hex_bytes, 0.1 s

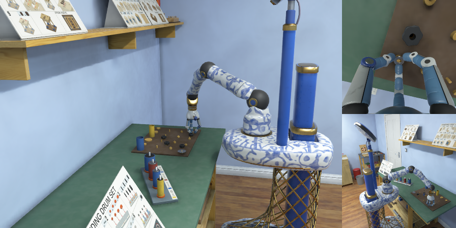R 124 747 2138, 0 100 0, -93 0 36, 19, tips 0 -17 147, 16 9 147, -15 8 147. Base. Camera 772, -1 28 96, 100 3 0

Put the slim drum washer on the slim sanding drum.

8248007A7800800800F8D800800800800800800800800800800800800
